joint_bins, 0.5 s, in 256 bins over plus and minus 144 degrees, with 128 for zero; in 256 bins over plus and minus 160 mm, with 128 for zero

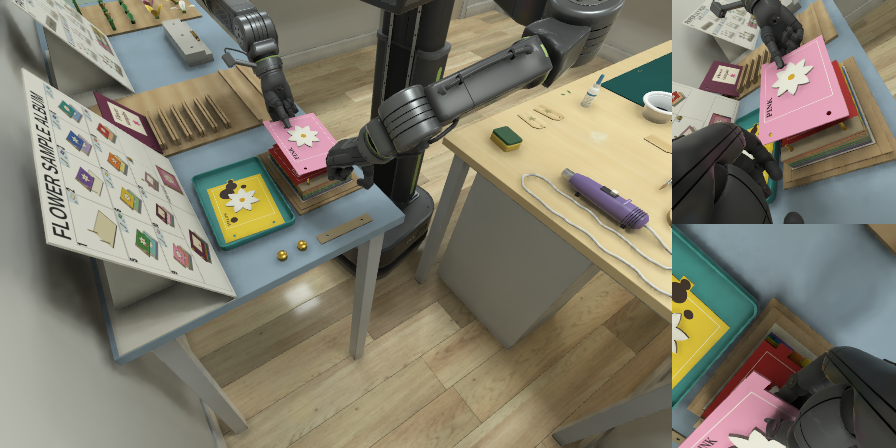R joints 65 25 -88 105 -114 50 6, 457 105 897, 24 93 -27, -13 -24 -96, 0, tips 13 36 103, 21 43 105, 7 45 105, -8 36 47, -18 35 42. L joints 74 70 -87 89 120 -60 -71, 486 322 902, 0 0 -100, -22 97 0, 18, tips 14 -18 91, 14 -60 91, 6 -36 62, -8 -34 55, -18 -32 50. Torso joints 725. Base. Camera 845 656 1368, -45 -46 -77, -72 69 1

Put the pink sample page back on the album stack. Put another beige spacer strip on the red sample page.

129 126 127 126 130 131 129 0 128 128 128 128 127 128 128 126 127 128 128 128 128 128 128 128 128 128 128 128 128 128 57 128 128 128 128 128 128 128 128 128 128 128 128 128 128 128 128 128 128 128
